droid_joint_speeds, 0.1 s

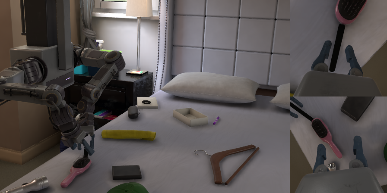R joints 108 86 68 105 65 -23 43, 341 -349 134, 18 47 -87, 94 -34 1, 72. L joints 94 -12 57 105 34 25 130, 252 -123 36, 18 -46 -87, -93 -36 0, 36. Torso joints 399. Base. Camera 878 -1495 688, -25 93 -27, 96 26 2

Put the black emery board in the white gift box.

[0.00, -0.01, 0.00, 0.00, 0.00, 0.00, 0.00, 0.00, -0.10, -0.01, -0.10, -0.10, -0.11, 0.02, -0.10, 0.50, 0.000, 0.000, 0.000, 0.00]
